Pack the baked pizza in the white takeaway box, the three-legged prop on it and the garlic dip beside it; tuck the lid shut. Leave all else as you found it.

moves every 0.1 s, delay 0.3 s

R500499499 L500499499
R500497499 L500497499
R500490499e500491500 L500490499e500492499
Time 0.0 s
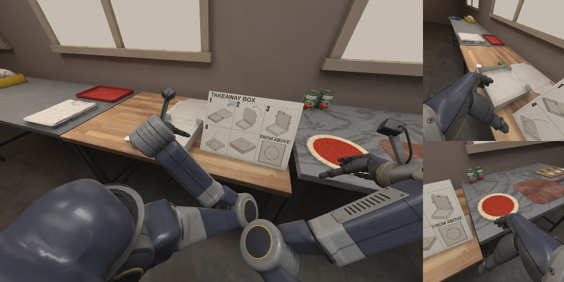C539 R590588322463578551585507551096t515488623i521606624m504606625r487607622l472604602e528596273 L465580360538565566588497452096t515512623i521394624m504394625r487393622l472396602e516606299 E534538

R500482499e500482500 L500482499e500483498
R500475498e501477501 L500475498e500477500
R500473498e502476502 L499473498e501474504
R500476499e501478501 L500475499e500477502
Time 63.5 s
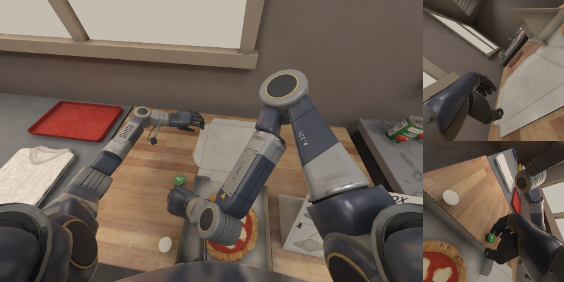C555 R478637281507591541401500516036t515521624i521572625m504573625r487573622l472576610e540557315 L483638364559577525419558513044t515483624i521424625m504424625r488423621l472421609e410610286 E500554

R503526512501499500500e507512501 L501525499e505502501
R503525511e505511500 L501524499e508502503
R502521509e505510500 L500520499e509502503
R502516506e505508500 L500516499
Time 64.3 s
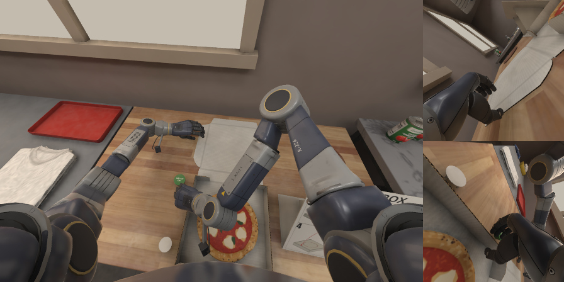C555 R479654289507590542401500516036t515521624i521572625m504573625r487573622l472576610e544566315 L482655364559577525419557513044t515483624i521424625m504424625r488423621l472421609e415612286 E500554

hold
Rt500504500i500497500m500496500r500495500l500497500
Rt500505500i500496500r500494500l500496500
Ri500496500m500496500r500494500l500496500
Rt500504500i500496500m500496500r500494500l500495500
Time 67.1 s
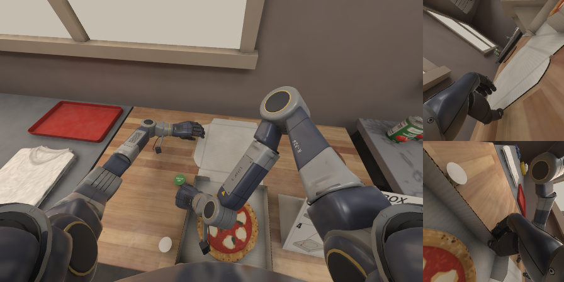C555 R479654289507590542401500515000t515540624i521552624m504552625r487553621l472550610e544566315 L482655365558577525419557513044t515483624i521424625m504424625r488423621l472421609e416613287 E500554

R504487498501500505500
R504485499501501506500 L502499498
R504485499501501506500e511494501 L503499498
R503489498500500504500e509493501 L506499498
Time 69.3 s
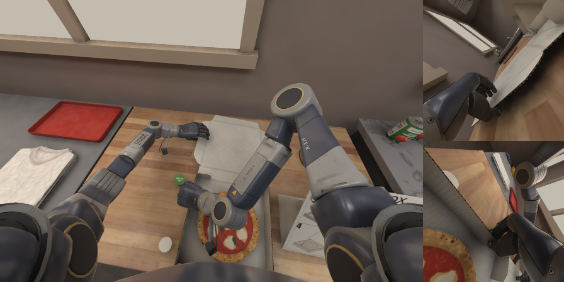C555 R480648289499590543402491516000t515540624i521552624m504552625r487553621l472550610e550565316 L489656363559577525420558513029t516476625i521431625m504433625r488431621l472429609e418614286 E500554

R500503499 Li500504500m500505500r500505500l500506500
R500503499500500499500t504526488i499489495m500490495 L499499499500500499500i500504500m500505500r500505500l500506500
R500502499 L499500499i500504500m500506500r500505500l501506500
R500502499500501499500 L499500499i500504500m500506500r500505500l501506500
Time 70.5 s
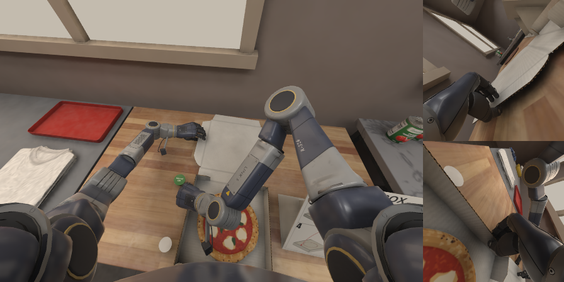C555 R479652289504590543401497516000t515540624i519552624m502552625r487553621l472550610e547566315 L488656364560576525420558513017t515478625i521445626m504446625r488449622l472447609e418614286 E500554

R500502498500500499500e495499499 L507499497502500518500t502471490m501509496
R500501499e500501500 L507499497503500518500t502474490m501509495
Re501501500 L507500497503500518500t501477491m500509495
L507499498503500519500t501479492
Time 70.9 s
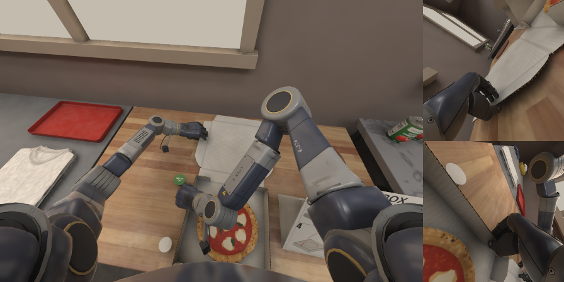C555 R479654289506591542401499515000t515540624i519553624m502552625r487552621l472550610e544566315 L489657364541587528409538515008t516469624i521446625m504447625r488451622l472449609e413610288 E500554

L507500498503500518500
L506500498502500515500
L505500498501500511500
Rt503525488m502490494 L503499498501500506500
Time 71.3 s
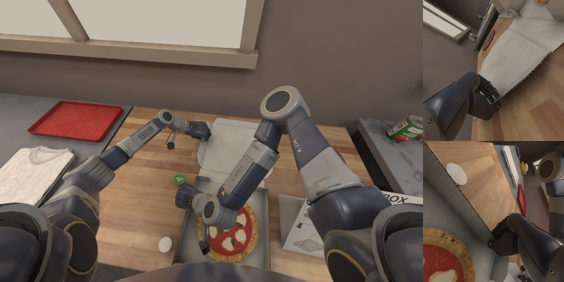C555 R479654289507591542401500516000t515540624i519553624m502552625r487552621l472550610e544566315 L491656363517593532402513516004t516467623i522447625m503449624r488451622l472449609e412602294 E500554

hold
hold
Rt502521492i500491497m502492496r501498499
Rt501508498i500497499m501497499r500499500
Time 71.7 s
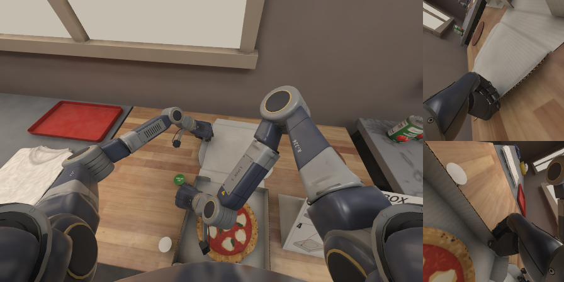C555 R479654289507591542401500515000t515540624i519553624m502552625r487552621l472550610e544566315 L492657363506594534401500517004t516467623i522447625m503449624r488451622l472449609e412599297 E500554

Rt500499500i500501500m500501500r500501500l500501500
Rt500498500i500502500m499502500r500502500l500502500
Rt500497499i500503499m499503499r500503500l500504500 Lt501480493i498515493m502508496
Rt500497500i500504500m499504500r500504500l500505500
Rt500489500i500512501m500511500r500511500l500517500
Rt500482500i501518501m501519500r500515500l500523500
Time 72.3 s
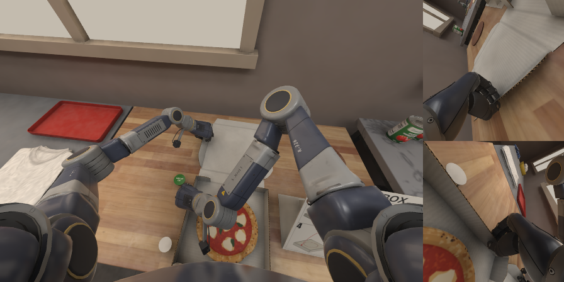C555 R479654289507591542401500516002t515537624i519555625m502554625r487554621l472551610e544566315 L492657363506594534401501517004t516467623i522447625m503449624r488451622l472449609e413599297 E500554

Rt500484500i501516500r500512500l500519500
Ri501509500m501510500r500511500l501510499
Rm501504500r500507500l500504499
hold
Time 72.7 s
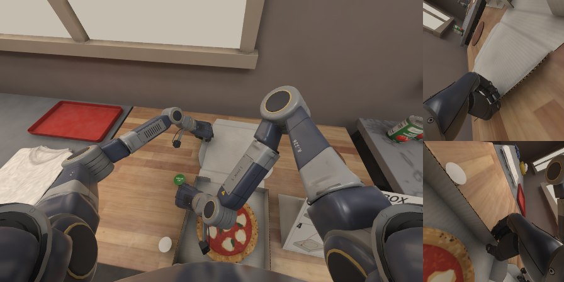C555 R479654289507590542401500516032t515523624i520570625m503570625r487568621l472572610e544566315 L492656363506594534401501516004t517467623i524447625m504449624r488451622l472449609e412599297 E500554

Rl500501500
hold
Li496516492
hold
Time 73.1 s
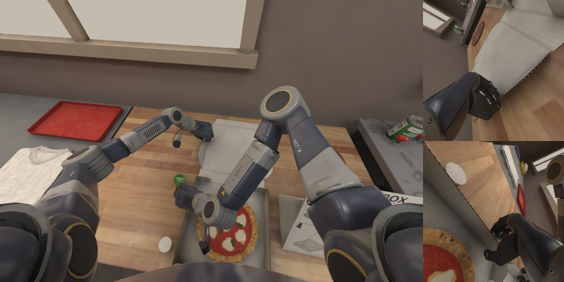C555 R479654289507591542401500516044t515517624i521576625m504576625r487576621l472579609e544566315 L492656363506594534401501516004t517467623i524447625m504449624r488451622l472449609e412599297 E500554

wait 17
Lt500481493i496517491
hold
hold
Li499514493m500508495
hold
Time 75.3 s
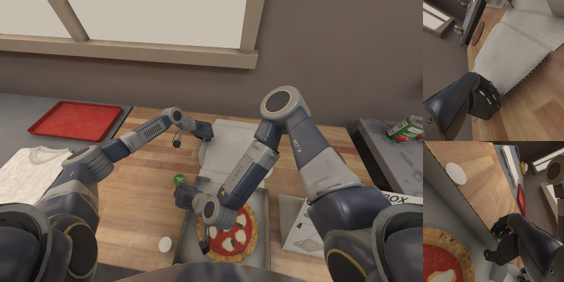C555 R479654289507591542401500516044t515517624i521576625m504576625r487576621l472579609e544566315 L492656363506594534401501516003t516467623i522448624m504449624r488451622l472449609e412599297 E500554

hold
Lt499480493i496515493
hold
hold
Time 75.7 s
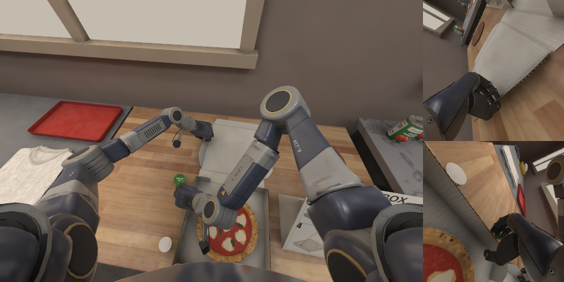C555 R479654289506591542401500516044t515517624i521576625m504576625r487576621l472579609e544566315 L492656363507594534401501516002t517467623i524449624m503452622r488451622l472449609e412599297 E500554

Lt499480493i499512494m502507497
hold
hold
Li500510495m500505497
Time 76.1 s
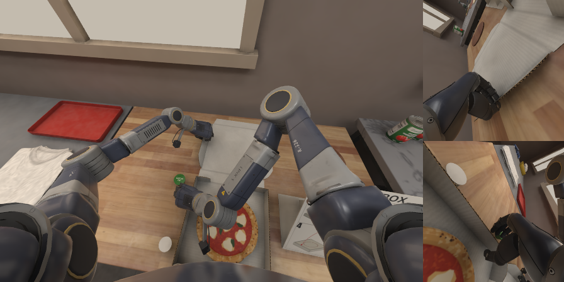C555 R479654289507591542401500516044t515517624i521576625m504576625r487576621l472579609e544566316 L492656363506594534401501517002t516467623i520450624m503451622r488451622l472449609e412599297 E500554

hold
hold
hold
L500501500
hold
hold
hold
Lt498480493m500506498
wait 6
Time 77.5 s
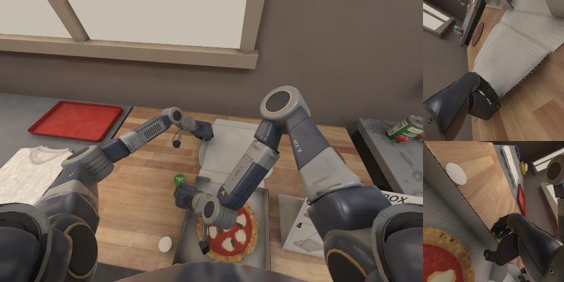C555 R479654289507590542401500516044t515517624i521576625m504576625r487576621l472579609e544566316 L492656363506594534401501517002t516467623i520450624m505450623r488451622l472449609e412599297 E500554

hold
Lt498479492i501510496
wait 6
R500494496
R500487492500501500500
R499476487500502500500e493489500
R499468485500504501500e490486499
R504468491500508503500e497490499
R512473501499513505500e509495501
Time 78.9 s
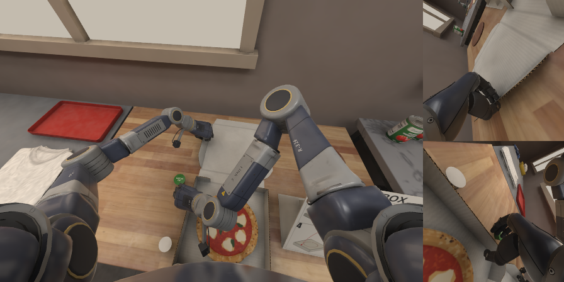C555 R478650287507591542401500517044t515517624i521576625m504576625r487576621l472579609e543564315 L492656363506594534401501517002t516467623i520450624m505450623r488451622l472449609e412599297 E500554

R522481515498520508500e527500502
R529486527498526511500e541506502
R533489533498529512500e548506500
R534490533498529512500e549506496
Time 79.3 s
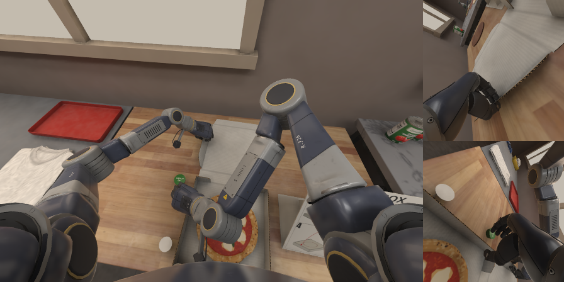C555 R482637285508591540405494532044t515517624i521576625m504576625r487576621l472579609e547561316 L492656363507594534401501517002t515467623i520450624m505450623r488451622l472449609e413599297 E500554

R534490533498529512500e549503493 Lt497479492
R534490533498529512500e548503489
R534490534498529512500e546503485
R534490533498529513500e544503482
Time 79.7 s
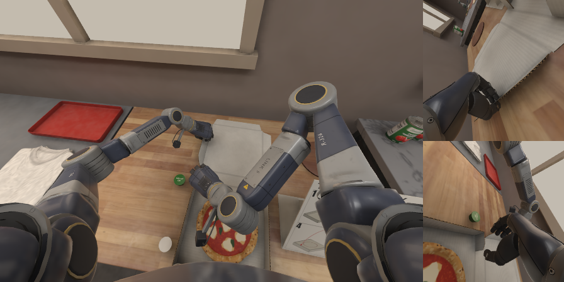C555 R496633299506594533430481569044t515517624i521576625m504576625r487576621l472579609e568564314 L492657363506594534401501517002t515467623i520450624m505450623r488451622l472449609e412599297 E500554

R535491532497529513500e543502479
R536494531495528512500e543501476
R540499527492526512500e547501468 L499500500500500500500
R545504523489525513500e550501459 L499500500501500498500
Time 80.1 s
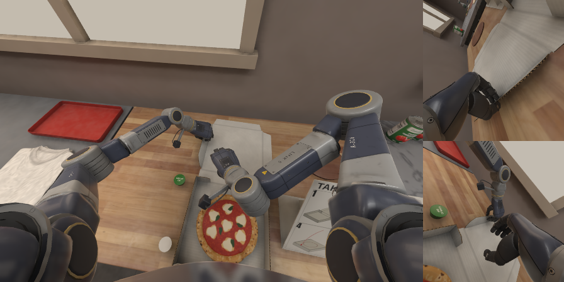C555 R510629314501596528471474592044t515517624i521576625m504576625r487576621l472579609e588565306 L492657363506594534401501517002t515467623i520450624m505450623r488451622l472449609e412599297 E500554

R549509520486524514500e547500452 L499499500501500497500
R550512517485523515500e542498449 L499498499501500497500
R551512517485523515500e534496451 L499497499501500497500
R552512517484523514500e525497457 L499497499500500497500
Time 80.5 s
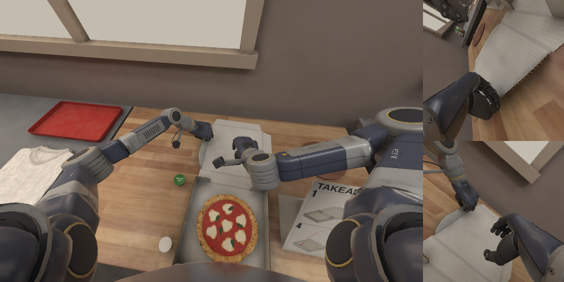C555 R528629325491598515513487598044t515517624i521576625m504576625r487576621l472579609e609565288 L492656363509593534401504517002t515467623i520450624m505450623r488451622l472449609e411601295 E500554

R551512516484523514500e518499464 L499497499500500497500
R551513516484523514500e512501472 L498497499501500497500
R551513516484522514500e508503479 L498497498501500496500
R548515515485521514500e504508487 L499497498501501495500
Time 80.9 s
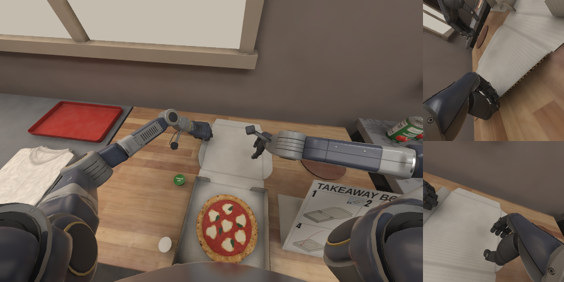C555 R550635332470596498546516587044t515517624i521576625m504576625r487576621l472579609e620564269 L492656363515593535402509517001t515466623i520450624m505450623r488451622l472449609e411603293 E500554

R538519511488518511500e501511495 L498495497501502491500t498479492i499513494m500509496r500502500l500503500
R527523507492513508500 L496493496502502485500
R514527503496507504500 L494490495503503479500
R504528500 L493489495503504476500t500479492i502514494m501509496e508520482
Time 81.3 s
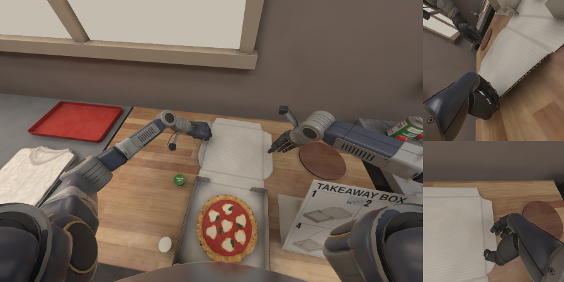C555 R571641338449585490564546561044t515517624i521576625m504576625r487576621l472579609e622567262 L491655363523591536403517518000t514465623i520450624m505450623r488451622l472449609e410606289 E500554

R497524500 L494491495503504477500e510514489
R493517501500500499500 L496493496503504482500e510510494
R487510501 L498496497502503489500t500477492i497509496e507505499
R483504502 L499497498
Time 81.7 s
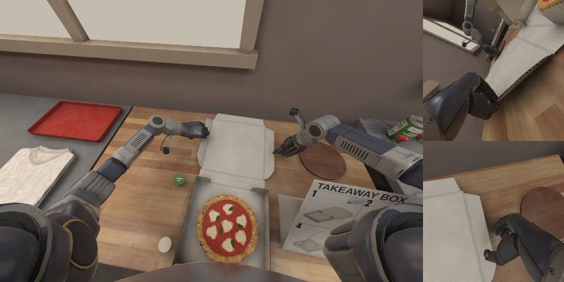C555 R576653340443581490566553553044t515517624i521576625m504576625r487576621l472579609e621574263 L490650361552577537414546524000t513466623i521451624m502453624r488453622l472452609e412615281 E500554

R481500502 L499498499500500499500
R482499502 Lt500478491i498511494m503508495
R486499501
R490499501
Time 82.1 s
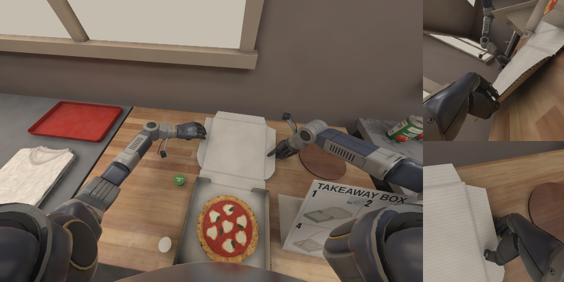C555 R570657341443582490567553553044t515517624i521576625m504576625r487576621l472579609e619576267 L490648360563568537423557528000t513465624i522451624m502453624r488453622l472452609e414617280 E500554

R492499500i501498500 L502500498t500477491i498509496m497506497
hold
Ri502496500r500501501
Lt502477491m501507495
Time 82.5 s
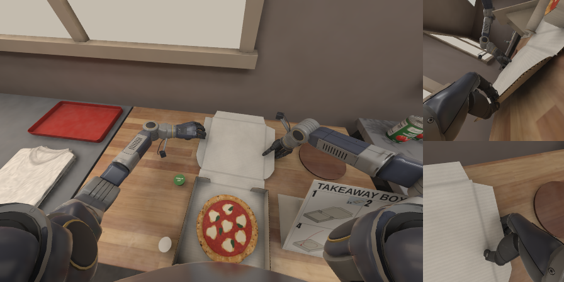C555 R567657342443582491568553552045t515517624i520579625m504576625r487576621l472579609e618577269 L489648361563568537423557527000t513466624i522452623m506453624r488453622l472452609e414617280 E500554

Ri501495500
R495499499
Ri501495500
Ri501494500r500502500 Lt503477491i498510495m501507496
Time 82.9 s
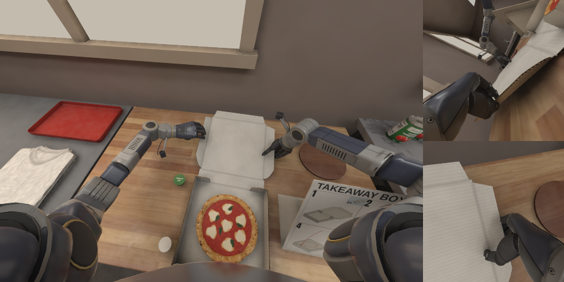C555 R567657342443582491568553552045t515517624i521578625m504576625r487576622l472579609e618577269 L489648361563568537422557527000t513466623i522452624m504453623r488453622l472452609e414617280 E500554

hold
hold
hold
hold
R495500498502499497500r500503501e498495507 L503502498500500504500t503476490
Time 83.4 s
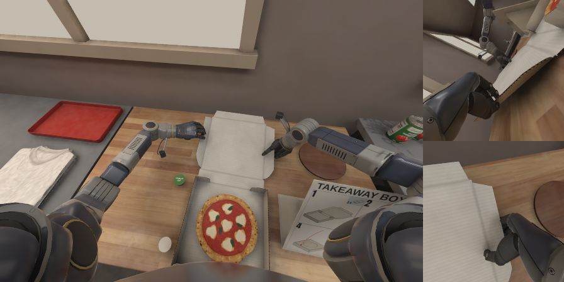C555 R567657342443582491568553551044t515517624i521577625m504576625r487576621l472579609e618577269 L489648361563568537422557527000t514466624i524453624m503454623r488453622l472452609e414617280 E500554

R495501498504499493500 L504503499499499508500
R495503497505500488500 L506505500498498513500
R494504496506500486500i500495501 L507506501497497516500
R494505496506500486500 L506507501497497518500
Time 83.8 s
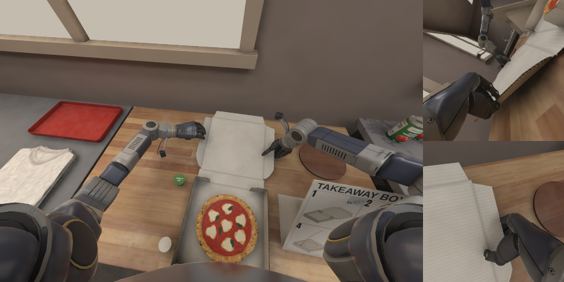C555 R567657342447585493570548552044t515517624i521576625m504576625r488575622l472579609e618575270 L489649361559572538419553526000t514466624i524453624m503454623r488453622l472452609e413616280 E500554

R496505496505500488500r499505501 L506508501498498518500
R496506497505499488500t499504500i501494500m500501501r499506501 L507508501498498519500t504474490i496510495e496479520
R495507497504499488500r499507501 L507508502498497519500e499476524
R493507497504499488500t497506500i501494499 L507508502497498519500e504476525
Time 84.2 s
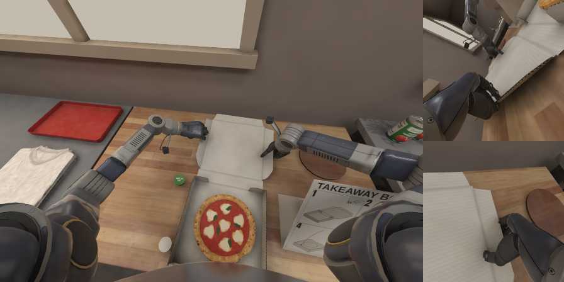C555 R567659342464593500579530553047t516514624i520577626m504575624r488574621l472579609e616575275 L490652362537585537407532521000t515467624i524453623m503454623r488453622l472452609e410610285 E500554

R491507498505499488500t498507500m500503502r499508501 L505509502497498518500i494512494e507477524
R490506498506499487500t498507500 L503507501499499513500e507483518
R488503498508499486500t498507500i501495499m500504502 L502504501500499508500
R486500499510499486500 Li499509495
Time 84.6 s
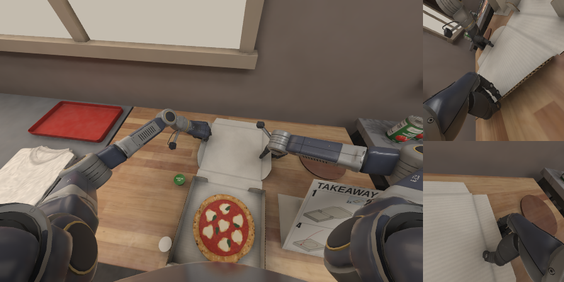C555 R566660342481598506583513554046t516515625i521576626m504575624r488576621l472579609e612576282 L491656363512593534402507517000t516468624i524453624m503454623r488453622l472452609e411601295 E500554

R486498499511499485500m500502501r500497500e475509524 Lt502473489i500508496
R485498499511499485500i501493499m500499499r500495499
R484497501509498487500t504501500m500498499 Li502507497
R484494502504498495500t505498500i501492499
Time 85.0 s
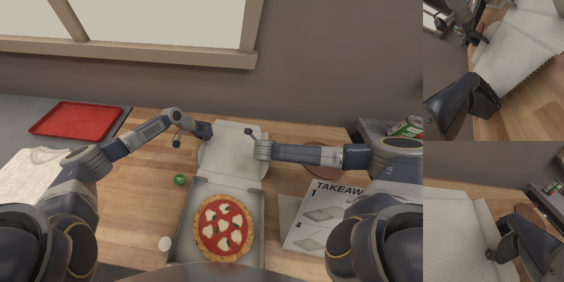C555 R563659342502598518583488554042t511521624i521578625m504578626r487581622l472579609e604579291 L492656363506594534401501517000t516468624i518453623m503454622r488453622l472452609e411598298 E500554

R484492502498499504500t504496500
R485490502493499511500t501496500 Lt501473489i499509496
R484490503491499513500t500497500
R481493504493498512500t499498500i501488499e502494500
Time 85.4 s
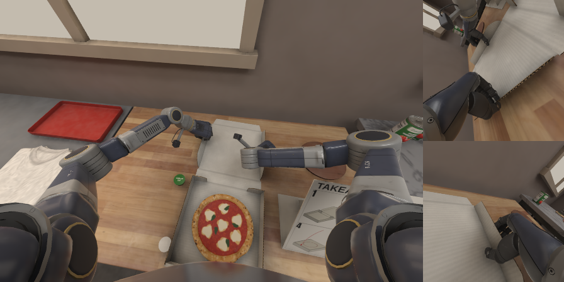C555 R558657342509597523582480553042t516521624i521578625m504577625r487577621l472579609e598581295 L491656364506594535401500517000t516468624i521453623m503454622r488453622l472452609e411598297 E500554

R478497504495498509500i501485499 L502504498499500501500
R478503504496498508500i502483499
R480509503495497509500i502481498
R486511502496497508500i502479497
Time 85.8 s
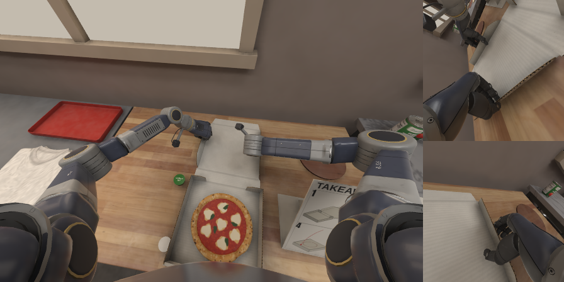C555 R552655344494599512584499554047t515518624i520584626m504576625r487577621l472579609e600580294 L491656364505594535401500516000t516468624i521455623m503455622r488453622l472452609e411598298 E500554

R491511501496498507500i502478497
R495509499i501485497
Ri500498499
Ri499510502
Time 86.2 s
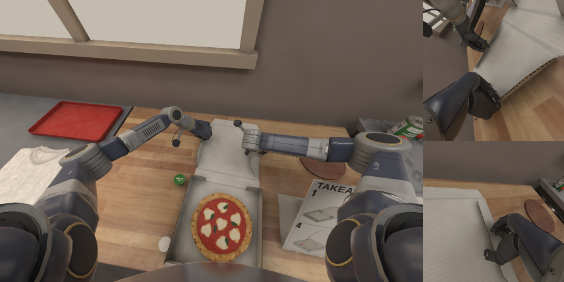C555 R548658345484599507584510554039t515518624i522567624m504577625r487577621l472579609e600582294 L491656364505594535401499516000t515468624i521455623m503455622r488453622l472452609e412598298 E500554

R498504498499499502500i499513502
Ri499509502m501498501
Ri499505501
R499504499
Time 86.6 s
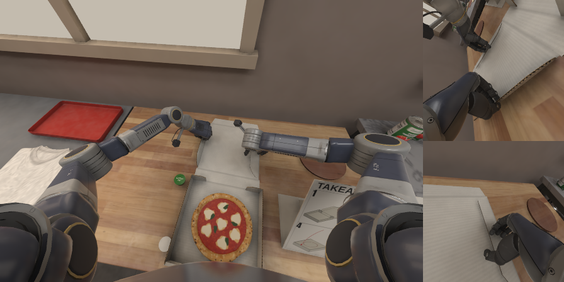C555 R548659345484598506583510555042t515518624i521572625m504578624r487577621l472579609e600582294 L491656364505594535401499516000t515468624i521455623m503455622r488453622l472452609e412598298 E500554

Ri500503500m501497501 Lt500472489i499507497m502505498
hold
Rm501497502 Li498507496m501504498
Ri500500501 Lm500501499
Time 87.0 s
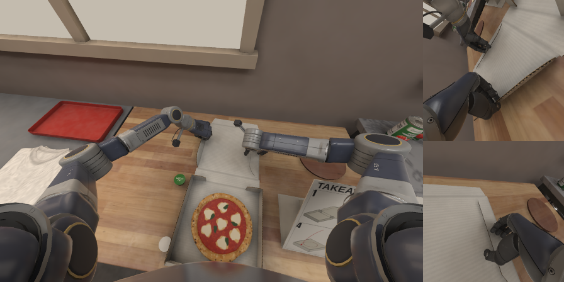C555 R548659345484598506583511555044t515518624i521576625m504577625r487577621l472579609e600582294 L491656364505594535401499516000t515468624i521454623m504455622r488453622l472452609e412598298 E500554

Ri500499500
Li500506497m500502499
hold
Rm500499501 L505504498
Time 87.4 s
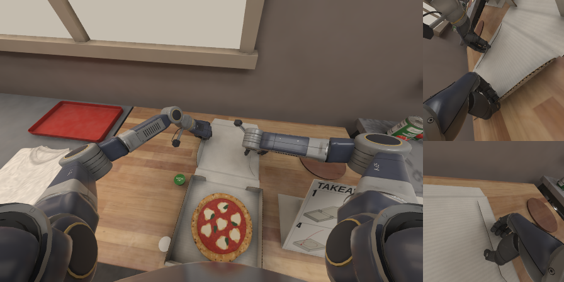C555 R548658346484598506583510555044t515518624i521576625m504576626r487577621l472579609e600582294 L491656364505594534401499516000t514467624i520454623m505454623r488453622l472452609e412598298 E500554

hold
hold
R498505498
hold
hold
Rm501499500
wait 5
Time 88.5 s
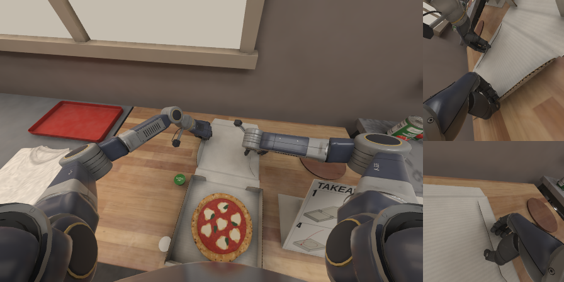C555 R548659345484598506583510555044t515518624i521576625m504576625r487577621l472579609e600582294 L491656364505594534401499516000t514467624i520454623m504454623r488453622l472452609e412598298 E500554

Lt502476491i500505497
Lt501489497i500502499m500501500
Rm500498501 Lt500501500i500499500m500499500
Lt500501500i500498500m500498500r500498500l500498500
Rm500499502 Lt500501499i500496500m500496500r500496500l500496500
Lt500500499i500495500m500495500r500495500l500495500
Lt501504499i500486502m500489501r500488500l499484501
Lt501512499i500477502m500479502r500480500l499480501
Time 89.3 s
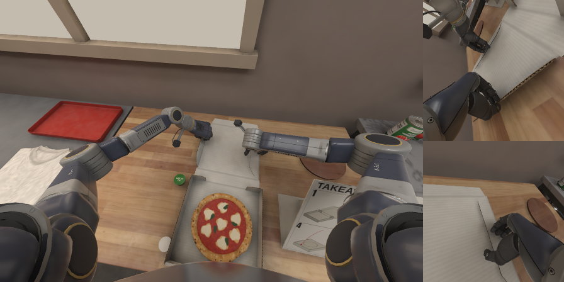C555 R548659345484598506583511555043t515518624i521576625m504576625r487577621l472579609e600582293 L491657364505594534401499516006t514473625i520452623m504453623r488452622l472450609e412598298 E500554

Lt501513499i500479502r500483500l500479500
Lt501510500m500486502l501488499
Lm500492501r500491500l501493499
Rm501501501 Lt500501500i501498500
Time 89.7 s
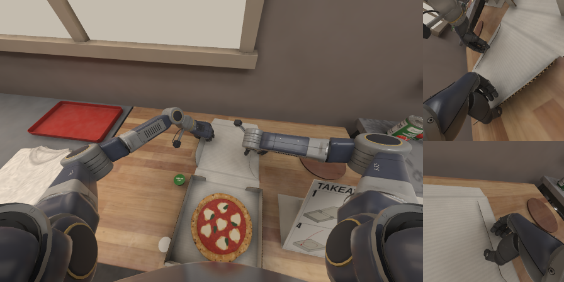C555 R548658345484598506583510555043t515518624i521576625m504575625r487577621l472579609e600582293 L492657363505594534401500516036t515485624i520433625m504435624r488435622l471432610e412598298 E500554

Lt500497500
Lt500496500
Lt500495500
Rm500501502 Lt500494500
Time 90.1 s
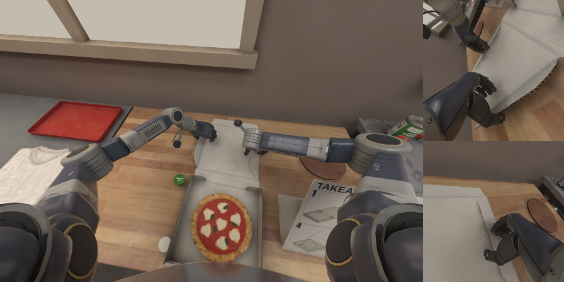C555 R548659345484598506583511555043t515518624i521576625m504576625r487577621l472579609e600582293 L492657363505594534401500516053t516493624i521425625m504425625r488424622l472422609e412598298 E500554

Lt499493500
Lt499493500
L503499498t499493500
L506498497500501500500t499493500
L511497495t500492500
L515496493500502500500
